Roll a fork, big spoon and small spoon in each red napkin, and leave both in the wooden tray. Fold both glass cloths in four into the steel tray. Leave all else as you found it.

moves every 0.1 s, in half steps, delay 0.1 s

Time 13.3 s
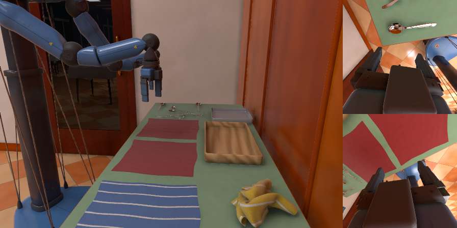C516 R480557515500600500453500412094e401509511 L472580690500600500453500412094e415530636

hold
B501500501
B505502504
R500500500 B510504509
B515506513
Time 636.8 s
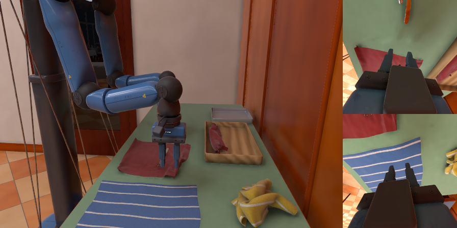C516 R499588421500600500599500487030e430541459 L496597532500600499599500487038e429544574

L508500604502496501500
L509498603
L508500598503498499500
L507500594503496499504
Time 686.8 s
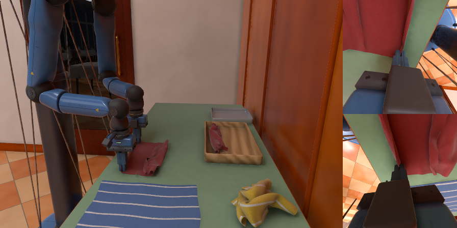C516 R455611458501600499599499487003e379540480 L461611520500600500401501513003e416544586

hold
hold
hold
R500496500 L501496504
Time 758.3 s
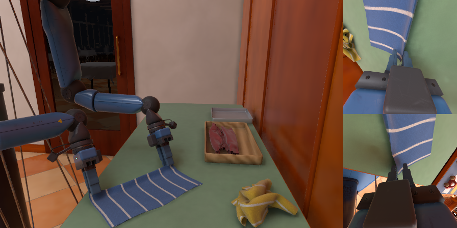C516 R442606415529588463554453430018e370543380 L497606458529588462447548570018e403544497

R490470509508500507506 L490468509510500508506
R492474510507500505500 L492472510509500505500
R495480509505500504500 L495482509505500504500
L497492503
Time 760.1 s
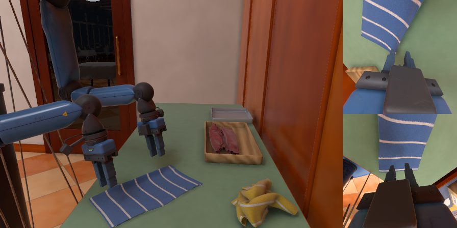C516 R457597408520597488583477449027e371544388 L487597458520597484417525549028e401544497

R548490477508464507500 L475492493507466511500
R546492478506464506500 L477494492506466508500
R543494481504466506505 L479494493504466508504
R539496486502466505500 L481494493501468509500
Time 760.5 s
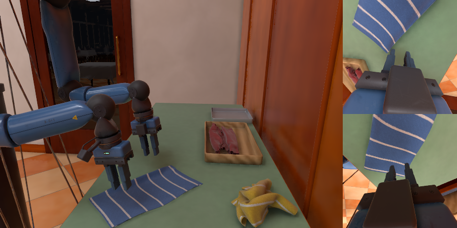C516 R468595404517599499595484473027e380545391 L481595457516598493405517526028e400544496

R535496491501468504500 L484496490499470508500
R531498496498470506500 L488500487500470506500
R528500499498468506500 L489502483498468506500
R527502503498468506500 L488504479495468507500
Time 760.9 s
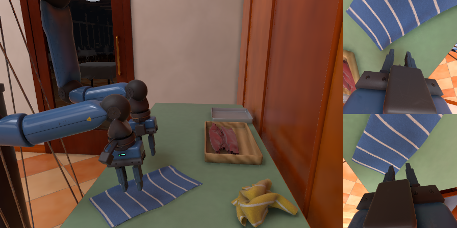C516 R475595402512599502599488497032e389544392 L478595454512599495401513502032e402544495

R528504505496466505500 L486504474495468507500
R528504510496464505500 L487504472498466506500
R528506512497464508504 L488506468498464506504
R526508511499466508500 L488508466495464507500
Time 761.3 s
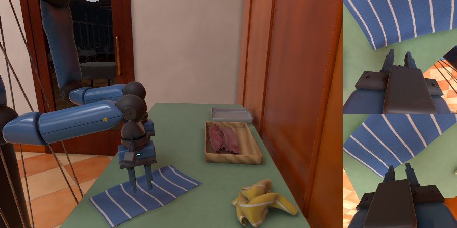C516 R480596404507600502597492521037e396543393 L476596449509599496403508479036e403544494

R525508513500466506500 L489510464496466505500
R524510515501466504500 L489510464498468506500
R523510514501468504500 L488510466498470506500
R519512513501472504500 L490512469499472504500
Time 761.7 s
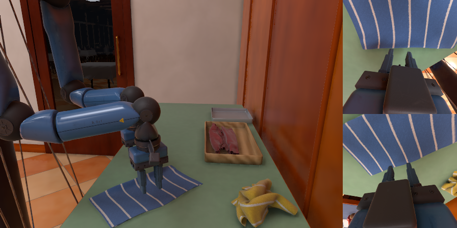C516 R487599407501600503587498549036e407541395 L473599440506600496413503451036e406544490

R517512512501474504500 L491512471499474504500
R515512512501478504500 L492512474499478504500
R511512510501484503504 L492514480499482504504
R508514507502488501500 L495514485499488502500
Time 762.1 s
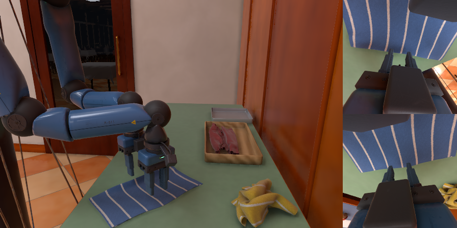C516 R490602410497600504578500563036e413539396 L471602434504600496422501437036e408543488

R505516504500492500500 L499516491498494499500
R502520501 L499520496
R500524500 L498524499499498502500
R500526500 L500526500
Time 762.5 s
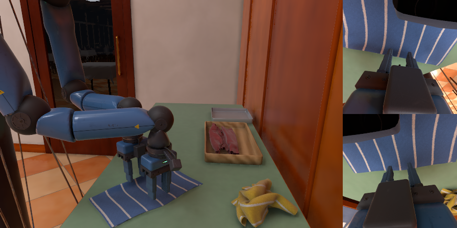C516 R491606410497600504576500566040e414538396 L471606433504600496424500434040e408543488

R500524500 L500524500500500500500
R500518500 L500520500
R500514500 L499516502
R500510500 L497512501
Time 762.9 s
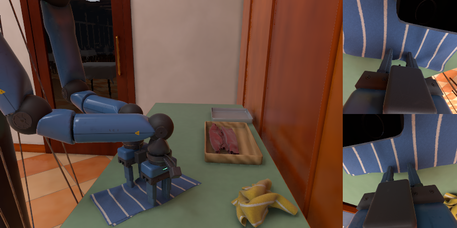C516 R491610410497600504576500565040e415538397 L471610433503600496425500434039e409543487

R500506500 L497510501
hold
hold
R500506500499500502490 L497508501500500500490
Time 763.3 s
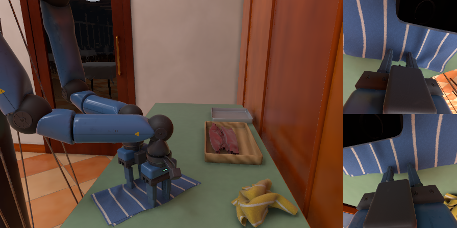C516 R491611410497600504576500565040e415538397 L471611433504600496425500434039e409543487

hold
hold
hold
hold
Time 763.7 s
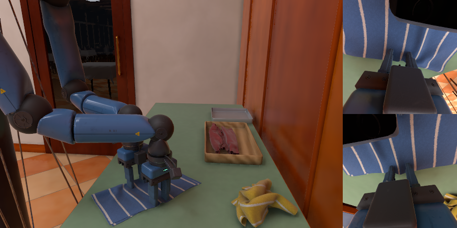C516 R491611410497600504576500565031e415538397 L471611433504600496425500434030e409543487

R496504499500500500497
hold
hold
R498506499501500503492 L499506502500500500490
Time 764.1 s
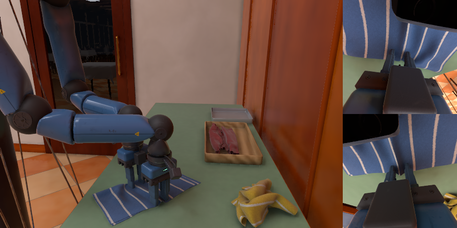C516 R491611410497600504576500566028e415538397 L471611433504600496425500434030e409543487

hold
hold
hold
hold
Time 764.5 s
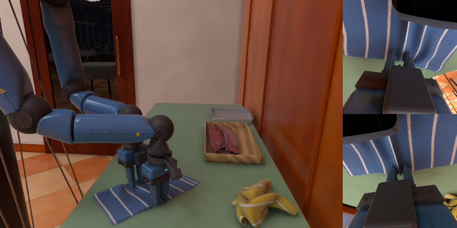C516 R491611410497600504575500566020e415538397 L471611433504600496425501434020e409543487

hold
R498504499500500500490 L497506501499500502490
hold
L499506502
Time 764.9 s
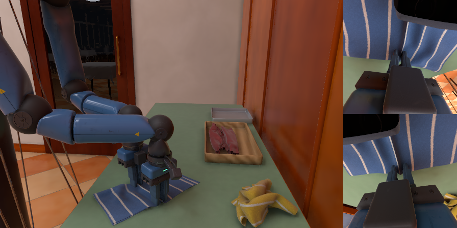C516 R491611410497600504575499566020e415538396 L471611433504600496425500434011e409543487

hold
hold
R498506499499500502497
R498506499499500502495
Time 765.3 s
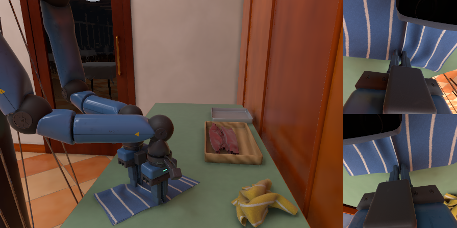C516 R491611410497600504575499566006e415538397 L471611433504600496425500434011e409543487

R498504499500500500504
hold
hold
hold
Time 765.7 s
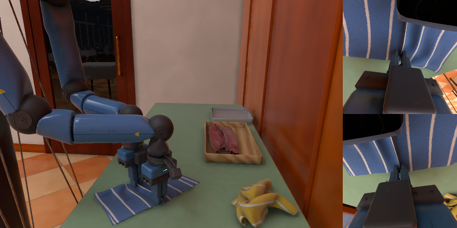C516 R491611410497600504575499566009e415538397 L471611433504600496425500434011e409543487

hold
R498506499499500502495 L499506502500502500494
L499506502500502500494
L499506502500500500494
hold
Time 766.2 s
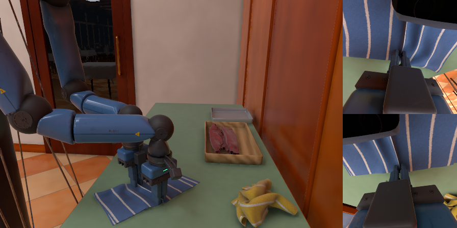C516 R491611410497600504575500566009e415538397 L471611433504600496424500434006e409543487

hold
hold
hold
L497506501501500503490
hold
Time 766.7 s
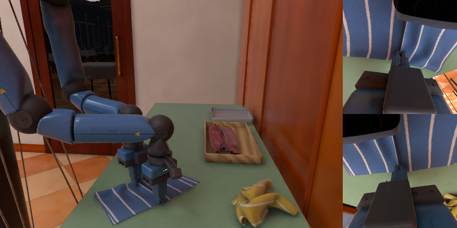C516 R491611410497600504575500566003e415538397 L471611433504600496425500434004e409543487

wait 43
R498504499500500500507
hold
hold
hold
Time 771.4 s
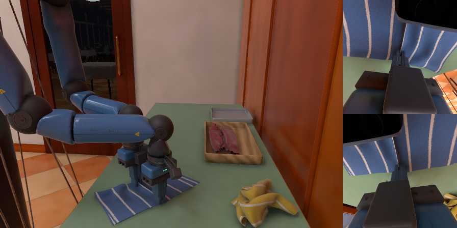C516 R491611410497600504575499566003e415538397 L471611433504600496425500434004e409543487

hold
hold
R498504499499500502511
hold
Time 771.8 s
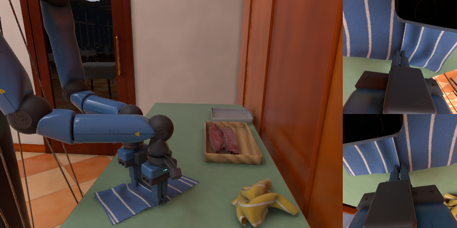C516 R491611410497600504575500566016e415538397 L471611433504600496425500434004e409543487

hold
hold
R498506499500502500510
hold
